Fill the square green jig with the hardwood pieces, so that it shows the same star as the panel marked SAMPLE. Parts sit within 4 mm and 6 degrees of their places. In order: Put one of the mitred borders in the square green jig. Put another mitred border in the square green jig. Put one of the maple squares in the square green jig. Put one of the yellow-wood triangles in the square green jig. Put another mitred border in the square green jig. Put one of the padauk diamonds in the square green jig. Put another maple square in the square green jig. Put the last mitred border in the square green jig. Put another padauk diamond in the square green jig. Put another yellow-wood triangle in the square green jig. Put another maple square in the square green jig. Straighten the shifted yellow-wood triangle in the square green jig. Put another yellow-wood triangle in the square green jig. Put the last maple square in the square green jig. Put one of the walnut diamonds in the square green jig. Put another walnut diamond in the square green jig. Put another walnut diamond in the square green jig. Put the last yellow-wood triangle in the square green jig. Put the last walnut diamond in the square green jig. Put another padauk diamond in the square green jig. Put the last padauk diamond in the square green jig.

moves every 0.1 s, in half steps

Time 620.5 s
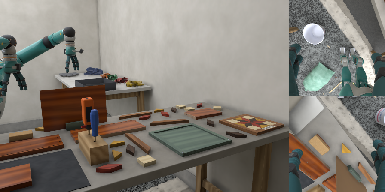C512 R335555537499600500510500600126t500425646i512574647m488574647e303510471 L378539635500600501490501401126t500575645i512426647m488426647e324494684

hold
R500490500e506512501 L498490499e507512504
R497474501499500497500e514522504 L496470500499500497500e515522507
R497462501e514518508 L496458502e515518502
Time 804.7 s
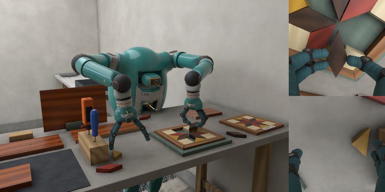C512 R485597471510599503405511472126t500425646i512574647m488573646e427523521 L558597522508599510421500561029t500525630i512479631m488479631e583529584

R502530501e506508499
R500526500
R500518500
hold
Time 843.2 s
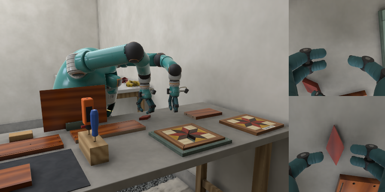C512 R496601590500600500568500427044t500469629i512530630m488530631e487510523 L540594577500600500512500401035t500527630i512475631m488475631e524527649

hold
hold
hold
hold
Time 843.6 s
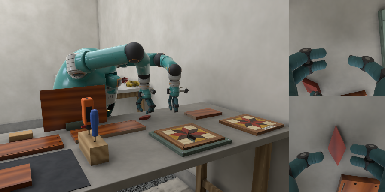C512 R496601590500600500568500427044t500469629i512530630m488530631e487510524 L540594577500600500512500401035t500527630i512475631m488475631e524527649

R498516499
R498532496
R499534497
R500524500
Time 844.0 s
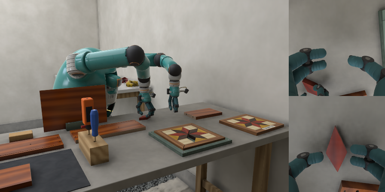C512 R496607590500600500568500427044t500469629i512530630m488530631e488514524 L540594577500600500512500401035t500527630i512475631m488475631e524527649

R499514502
hold
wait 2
Rt500506500i500495500m500495500
hold
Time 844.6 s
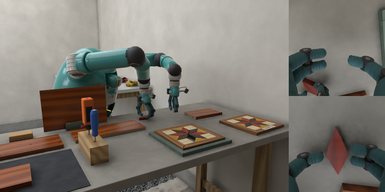C512 R496608590500600500568500427042t500470629i512529630m488529631e489515524 L540594577500600500512500401035t500527630i512475631m488475631e524527649

Ri500495500m500495500
Rt500503500i500495500m500495500
Ri500495500m500495500
Rt500502500i500495500m500495500
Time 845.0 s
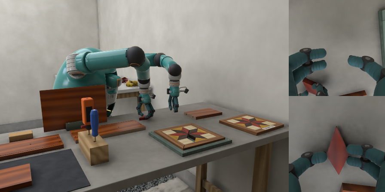C512 R496608590500600500568500427030t500475630i512523631m488523631e488515524 L540594577500600500512500401035t500527630i512475631m488475631e524527649

Rt500498500i500500501m500498500
Rt500503498i500497498m500497498
Rt500508496i500493497m500493497
hold
R500494500t500510496i500492497m500492497
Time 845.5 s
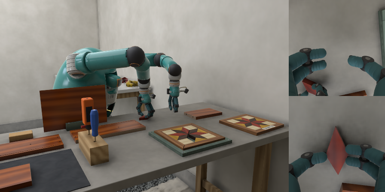C512 R496608590500600500568500427030t500475629i512522631m488522631e488515524 L540594577500600500512500401035t500527630i512475631m488475631e524527649

R500484500i500491497m500491497
R501472494500498500500t500511495i500490496m500490496e493474493
R504462482500496500500t500512495
R514462459499490502500
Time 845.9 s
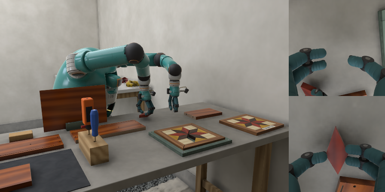C512 R497602588500600500569500428029t500475630i512521631m488522631e487510522 L540594577500600500512500401035t500527630i512475631m488475631e524526649

R521478431498482503500
R529486412496478502500t500513493i500489495m500489495
R532488402496476502500
R533488401496474502500
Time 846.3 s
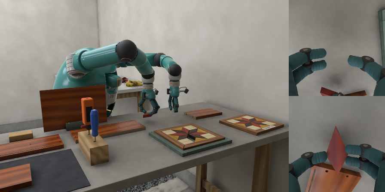C512 R502598571499600498580500440029t500475630i512521631m488522631e479508509 L540594577500600500512500401035t500527630i512475631m488475631e524526649

R534490399495472504500e458490446
R538490401493472503500e462492455
R543492404494474501500e467498463
R547494405494474501500e472502469
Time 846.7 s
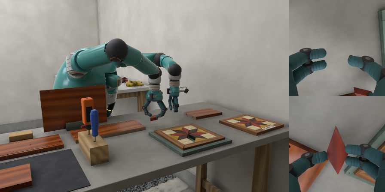C512 R511596549498600495590500457029t500475630i512521631m488522631e470507498 L540594577500600500512500401035t500527630i512475631m488475631e523526649

R551496407494472501500e478506475
R556498410494472501500e488510485
R561498413494472501500e495512492
R563504417494474501500e504514500
